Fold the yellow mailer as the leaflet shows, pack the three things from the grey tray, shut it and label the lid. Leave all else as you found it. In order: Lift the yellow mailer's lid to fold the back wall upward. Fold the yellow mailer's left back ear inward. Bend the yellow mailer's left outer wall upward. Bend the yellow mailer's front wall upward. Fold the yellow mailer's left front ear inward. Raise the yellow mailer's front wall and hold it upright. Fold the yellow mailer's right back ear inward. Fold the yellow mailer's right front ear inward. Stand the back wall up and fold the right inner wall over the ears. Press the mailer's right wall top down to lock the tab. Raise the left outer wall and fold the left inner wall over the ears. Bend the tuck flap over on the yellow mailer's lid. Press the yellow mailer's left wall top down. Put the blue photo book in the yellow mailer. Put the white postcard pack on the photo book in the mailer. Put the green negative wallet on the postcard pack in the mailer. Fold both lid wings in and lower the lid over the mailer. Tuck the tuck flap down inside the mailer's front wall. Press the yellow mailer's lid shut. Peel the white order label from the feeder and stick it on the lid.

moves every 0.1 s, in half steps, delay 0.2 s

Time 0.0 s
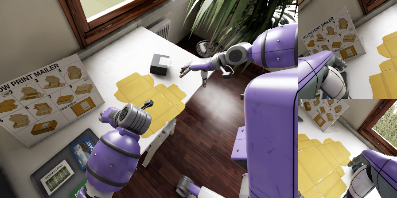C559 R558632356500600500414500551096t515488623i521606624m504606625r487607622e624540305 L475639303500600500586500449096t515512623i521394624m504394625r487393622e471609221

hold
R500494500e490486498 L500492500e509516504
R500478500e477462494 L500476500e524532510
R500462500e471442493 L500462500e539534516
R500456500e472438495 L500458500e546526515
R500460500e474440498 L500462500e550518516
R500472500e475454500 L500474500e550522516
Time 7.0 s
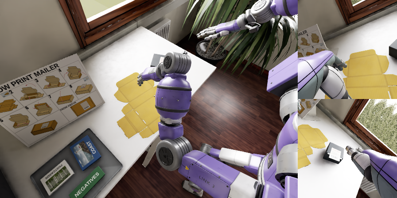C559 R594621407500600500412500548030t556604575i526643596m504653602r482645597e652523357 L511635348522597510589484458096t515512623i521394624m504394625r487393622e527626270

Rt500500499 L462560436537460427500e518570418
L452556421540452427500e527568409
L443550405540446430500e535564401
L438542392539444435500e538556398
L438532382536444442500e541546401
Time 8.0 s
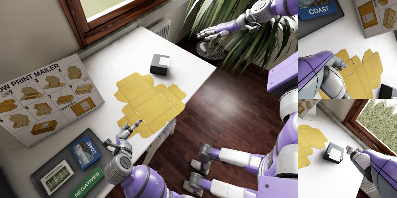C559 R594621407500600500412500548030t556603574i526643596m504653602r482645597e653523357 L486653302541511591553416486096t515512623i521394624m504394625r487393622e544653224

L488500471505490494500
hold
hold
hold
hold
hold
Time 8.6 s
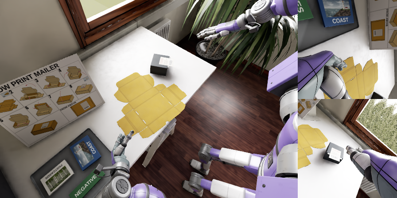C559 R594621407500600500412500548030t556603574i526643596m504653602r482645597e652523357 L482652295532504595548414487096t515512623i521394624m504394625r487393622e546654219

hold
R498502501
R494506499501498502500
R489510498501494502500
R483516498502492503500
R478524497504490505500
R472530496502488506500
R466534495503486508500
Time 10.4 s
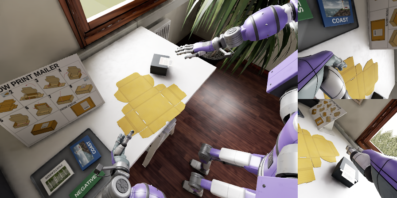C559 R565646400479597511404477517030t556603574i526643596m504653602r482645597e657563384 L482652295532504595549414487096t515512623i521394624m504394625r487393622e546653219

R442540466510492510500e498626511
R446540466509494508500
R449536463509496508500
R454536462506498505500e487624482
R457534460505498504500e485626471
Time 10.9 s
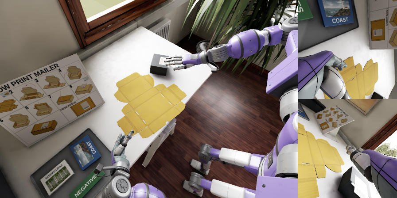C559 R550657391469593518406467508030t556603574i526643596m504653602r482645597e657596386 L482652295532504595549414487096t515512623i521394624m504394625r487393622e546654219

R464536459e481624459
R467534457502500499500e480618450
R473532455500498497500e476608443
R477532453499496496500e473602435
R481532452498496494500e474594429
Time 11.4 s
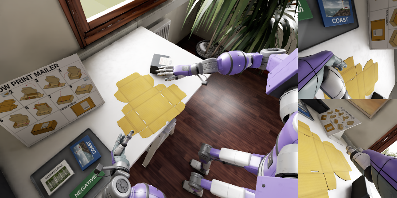C559 R539666381468593520406466506030t556603574i526643596m504653602r482645597e651627376 L482652295532504595549414487096t515512623i521394624m504394625r487393622e546654219

R483530451497496492500e470586425
R485526451494494492500e469574423
R490524450492492493500e471564422
R493524448492490493500e472556421
R493522448492490493500e471548422
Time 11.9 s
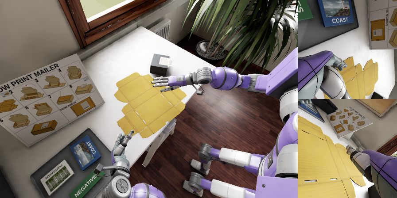C559 R535674368473595515404472503030t556603574i526643596m504653602r482645597e644648356 L482652295532504595549414487096t515512623i521394624m504394625r487393622e546654219

R493518450492490496500e470540425
R495516454492490496500e474534429
R496514455492490496500e474526437
R497510460493490498500e476518443
R497508462493490498500e480514447
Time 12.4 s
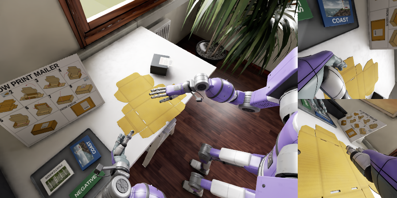C559 R534679354476597506403477496030t556603574i526643596m504653602r482645597e637659337 L482652295532504595548414487096t515512623i521394624m504394625r487393622e546654219

R497506470494492499500e482510456
R499504476494494499500e486508465
R500504480496496498500e489506473
R499502486497496500500e492504483
Re496502491
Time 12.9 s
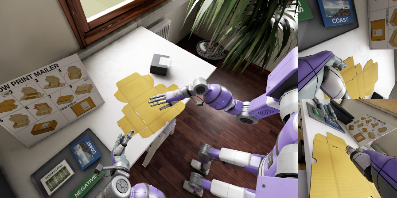C559 R533681345477597498403477490030t556603574i526643596m504653602r482645597e632661326 L482652295532504595548414487096t515512623i521394624m504394625r487393622e546654219

R499500498
hold
R500500500
hold
R500506500 Lt500497501i500503501m500503500r500503500
R501532502e519496521 Lt500492501i500508501m500509500r500509500
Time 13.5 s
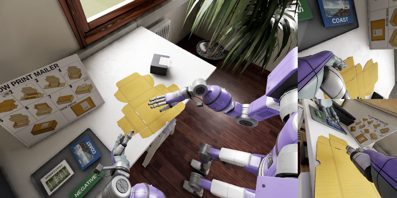C559 R533681344478597497403477489030t556603574i526643596m504653602r482645597e632662325 L482652295532504595549414487096t515512623i521394624m504394625r487393622e546654219

R500558503e532490539 Lt500488501i500511501m500512500r500512500
R501564502e529490535 Lt500488500i500512500m500512500r500512500
R504550499500496500500e519492521 L500502500t500489500i500511500m500512500r500512500
R517528492500482500500 L496508505t500488500i500511500m500512500r500512500
R528512487500470500500 L493512510t500487500i500511500m500512500r500512500
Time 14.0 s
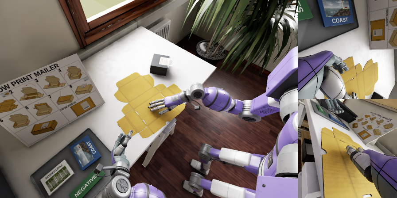C559 R533693344477597497403477488030t556603574i526643596m504655600r482645597e637660331 L482652295532504595549414487072t515497624i521410626m504410625r488410622e546654219

R534508485500462497500i501500500m502497505 L491516514t500494500i500502500m500501500r500505500
R537506482500460497500m503496506r501499502 L491516514t501483498i500508499m500504499r500504500
R537506482500460497500i501500501m503497504 L491516514t500498500i500503500m500503500
R537506482499460496500m503495506r502498503 L491516514t500493499i500506499m500505499
R537504482501458494500i500498503m504495506r502499502 L491516514t499505500i500499500m500502500
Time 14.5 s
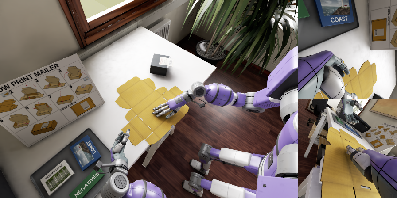C559 R541694341477597491412476460032t556603574i527645594m503656598r481646596e644655343 L480656298532503595548414487042t516479624i521423625m504420625r488421622e545653222

R532504483504462499500m504494507 L490516513t500504500i500499500
R522504489513474508500 L490514513500498500500t500505501m500500501
R509504496521486517500i500498503r501498502 L492514513
R501502502527494522500m503494507 L492516513
R498502504528496524500i500498502m503494506r499501498e527502477 L491516514
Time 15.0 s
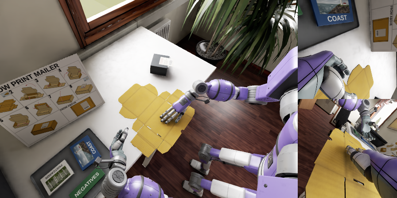C559 R546694338473596492426474437031t556603574i527645595m504655601r483644599e648651348 L478660302532503595548414487047t515484624i521422625m504422625r488421622e544653225

R495502504528498527500i501497504r499503497 L490514513
R495502504528498527500t503499501m502496504 L491514512
R496504505528500527500t503499501i501497503r499503496 L492516513
R495506506529500525500t501499501i501498502r499502497 L492516513
R495506506531500527500t500499501i501498501m500498502r500500499
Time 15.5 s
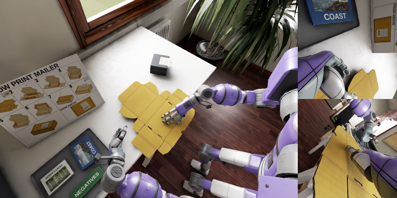C559 R544692340450586512434471431028t556604574i527644597m506651604r483645598e655651343 L475664305532503595548413487047t515484625i521422625m504422626r488421622e542652228

R495506506527500525500t500499502m500499502
R496508505518500514500t499499502i501496503m500499502 L498500501
Rt500499502m500498502
Ri502498503m501496504
Ri502496504m501497503
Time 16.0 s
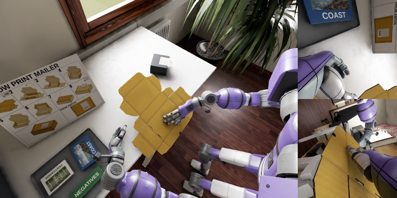C559 R543692341436573524439471427029t554605574i526644595m504653603r482645597e659649342 L475666306532504595549414487047t515484625i521422625m504422626r488421622e542652229

Ri502498503m501498502 L498498507500502500500t500496500i500503500m500504500r500503500
Rt501498502i502496505 L494492532500510500500t500494500i500504500m500505500r500505500
Rt502498502i502497503 L489486558500520500500i500504500m500505500r500505500
Ri502495505m501498502 L486482571500524500500t500495500i500504500m500505500r500505500
Rt500499502 L489482568500524500500t500495500i500504500m500505500r500505500e442454546
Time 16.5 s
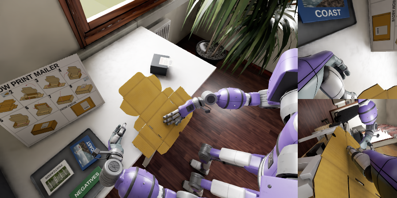C559 R543692341436573524439471426030t555604574i526644595m504653602r482645597e659649342 L474664312539503592547414483038t515480625i521426625m504427626r488426622e537649234

Rt501499502i503497504m501498502 L505486566500518500500t500495500i500504500m500505500r500505500e460464533
L516492558497510500500t500495500i500504501m500505500r500505500e481480517
Rt502499501i503496505 L530496555t500495500i500504501m500506500r500505500e497496510
Rt503498501i503495506 L536498551500500500500t500495500i500505500m500506500r500505500e506506501
L539500548t500495500i500508500m500506500r500505500e510506500
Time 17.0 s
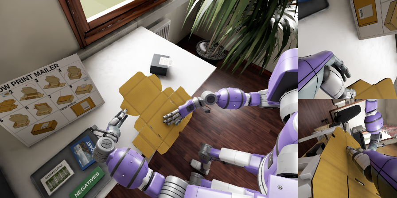C559 R543692341436573524439470427030t555604575i527645595m504653602r482645597e659650342 L477661329551504586544413478024t515472625i521432626m504435626r488433622e528642242

Ri502494507 L535500543t500495500i500507500m500506500r500505500e506504501
L521500527t500495500i500507500m500506500r500505500e503502500
Lt499495499i500508499m500506499r500505500
Ri502495505 L500500500t499494499i500507499m500506499r500505500
Ri502494506 Lt500495500i500507500m500505500r500505500
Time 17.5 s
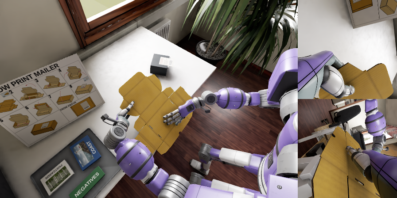C559 R543692341436573524439470427030t555604575i527644596m505653602r482645597e659649342 L484660337551503586545413477006t515465625i521443626m504445625r488441622e529643242

Rt502499500 Lt500496500r500505500
Lt501493497i500505498m500501499r500507500
Lt502479490i499511493m500505496
Lt504467482i498517490m501508494
Ri502494507m500499502 Lt504467482i498518489r501506497
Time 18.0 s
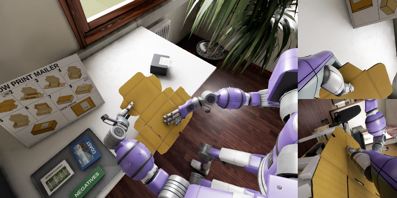C559 R543692341436573524439470426030t556604574i527644596m505653602r482645597e659649343 L484660337551503586544413477000t515462624i521448626m504449625r487450622e529643242

Rt503499500 L498502497500498500500t504468483i498520490m501509495r501507496
R502508503i502493507 L498506487503494498500t504469484
R505510504t501499501i502494506 L500510477505488496500
R508510504t501499501i502493507 L502510473504486495500
R508510504 L501510472504486495500
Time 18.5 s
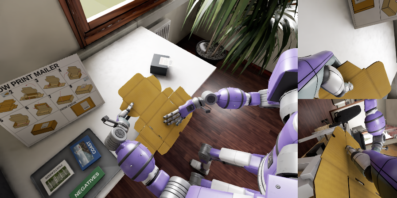C559 R544692341436573524439471426031t557603574i527644596m505654602r482645597e660649343 L484661335547501588545413477000t516460623i520448625m505449624r487451622e531645239

R508510507i501492508 L501510472505486494500
R508510507 L501510472506486495500
R508510507m499498502e505502486 L501510472505486496500
R506510505t500500499i500492509 L501510474504488495500
R504508505t498501499m499498502 L501506484502492496500
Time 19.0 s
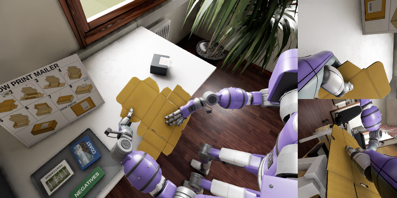C559 R546693341436573524439471426031t558603575i528644596m505654602r482645597e662648343 L484664328535496594544413479000t515460623i519448625m505449624r487451621e539650232

Rm499499501
Rm499498502
Rt499501500
Lt502477490i500515493m499507497r501504498
Lt500493498i500505498m500502499r500501500
Lt500501500i500499500m500499500r500499500
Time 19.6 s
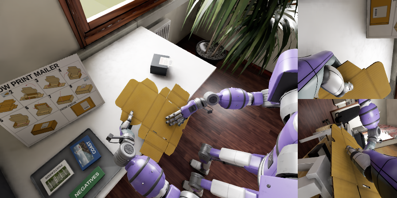C559 R546693341436573524439471426030t556604574i527644596m504654602r482645597e662648342 L484664326532494595543412480000t515460623i519448625m505449624r487451621e540651230

Rm500498502 Lt500501500i501498500m501498500r500498500
Ri500492508 Lt500501500i500498500m501498500r500498500
Lt500502500i500498500m501498500r500498500
Ri500491509 Lt500506500i500493500m500493500r500492500
Lt500512500i501487500m500488500r500483500
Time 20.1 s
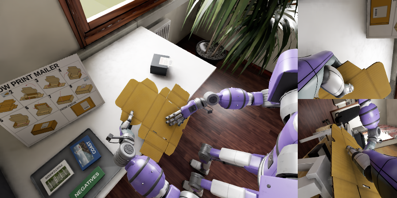C559 R546693341436573524439471426029t555604574i527644596m504653602r482645597e662648342 L484664326532494595543412480003t515463624i519445625m506446624r487448622e540651230

Lt500516501i501487500m500484501r500480500
Lt500516501i501484500m499483501r501487500
Rm501498502 Lr501489500
Rm501498503 Lt500505500m498494500
Lm499498500
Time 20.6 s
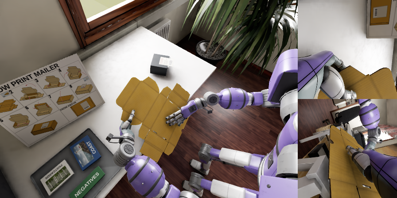C559 R546693340436573524439471426029t555604574i527643597m504654601r482645597e662648342 L484664326532494595543412480043t515482625i520425625m505424625r487426622e540651230

hold
Ri499491508
hold
Ri499492508m501498502
hold
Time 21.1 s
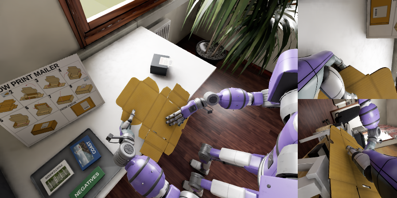C559 R546693340436572524439471426029t555604574i527643597m504654602r482645597e662648342 L484664326532494595543412480046t515484625i521423625m504423625r488422622e540651230

R499506506501502494500 L500502500500500503500
R502506503494502485500m501497503 L506504498496500515500
R504504502485502476500m501497503 L512508496492498526500
R506504501481502472500 L516512495491496532500
R506504501480502470500 L515512496491496532500
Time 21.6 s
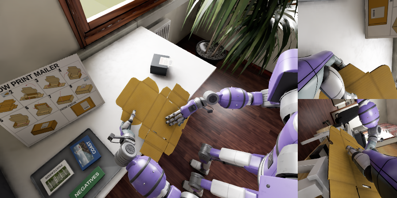C559 R547693340441579519437471428029t555604574i527643597m504653602r482645597e661648342 L486665325531500595552416483046t515484625i521423625m504423625r488422622e542652228

R506504501480502470500 L515512496491498532500
R506504501480502470500 L516510495491498532500
R506504501479500469500i499494507 L516510495491498532500
R506506501479500469500i498494506m500496504r500499501 L515508494493498530500
R501510502480502470500i498495505m500496505e464508515 L516500495498502527500i501500500
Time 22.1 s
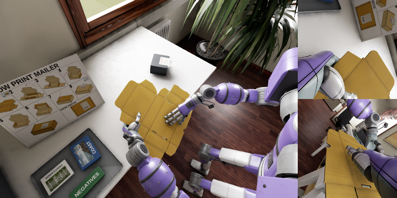C559 R549693338462592501431472433029t555604574i527641599m505654600r483646596e655649347 L490669324527516595574434490046t515484625i521422625m504423625r488422622e549655223

R498516504480502470500i498494506r499499502e460510513 L516492495500508523500
R496520508481502469500i498496504e455508517 L515488494500510520500
R496520508483502468500i497496504m498494507e455506517 L517486492501512522500
R496520508492502476500i495496504m496493508r497495507 L520486490502514526500
R496518505m495492509r496493508 L525486486503518530500i500502500
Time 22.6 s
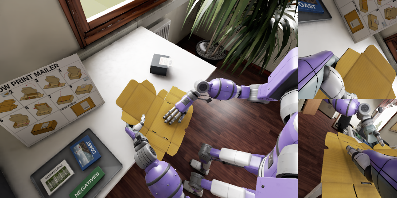C559 R550694337481596481427473438030t555604574i530642598m509656598r486649592e647650351 L494667322528523593586452486047t515484625i521421625m504423625r488422622e551656218

Ri494496504m495491510r495492509 L527484482503520530500
Ri493496504m494491510r495492509 L528482481503520530500
Rm494491510r494492508 L528480481503522530500i499504500
Rm493491510r494492509 L531480479501524532500i499505500
Ri494497504m492490511r494492508 L538480474500524530500
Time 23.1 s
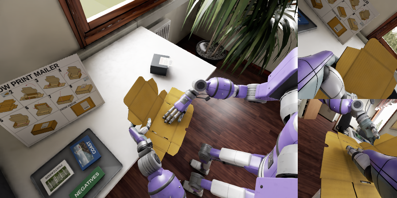C559 R550694337482596478427472438030t555604574i528643598m508655599r485647595e646651351 L502663317537530588592478469048t515484625i521420625m504423625r488422622e550652206

R499518506506506485500m492490511r494493508 L545484471501526527500i500505500
R499518506i495496504m492490511r495492508 L549490468501528527500
Ri497497503 L550496467499528526500
Rm492489511r496492508 L553504467498530524500
Ri498496503r497492508 L550508470500528523500
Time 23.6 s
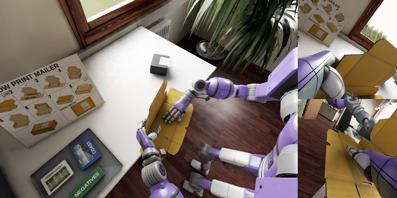C559 R550694337482596478427472438030t555604574i525643597m506655600r481646596e646651351 L514659309548541578585501447047t515484625i521423626m504421626r488422622e547644192

Rm492489511r497492509 L530506480e496480475
Ri499497503r498492509 L505502496i500499500
Ri499495505m492489511 L474500512500490490500i500498500m500502499r500503499
L450500520500480480500i500498500
Ri500496505m491488511 L437504520500478477500i500498500
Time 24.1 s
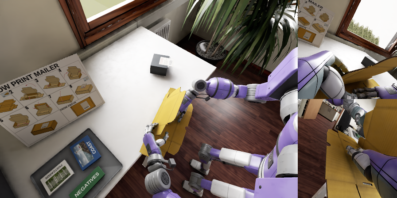C559 R550694337482596479427472438030t555604574i525643597m505655600r481646597e646651351 L519660305551545573579508440046t515484625i521424626m504422625r488421622e545640188

Ri500496505r499492508 L431510515500482480500
Rm491488511 L424516505502490486500
Ri500497503m491488512 L415522497504498489500r500499500
Ri500498503 L416526496506504495500m500499501
Ri501498502m490487512 L426524501510506503500
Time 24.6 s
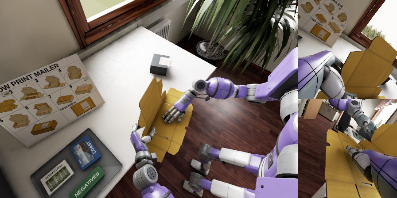C559 R550694337482596479427472438029t555604574i525642598m505654601r482645597e646651351 L500663308549535580586495449047t515484625i521421626m504423625r487422621e541643196

L442524509512508513500
Ri501496504r499492508 L455524517515510524500
Ri501498502 L466526521517510529500
L478528517517510529500
L504532502514508522500
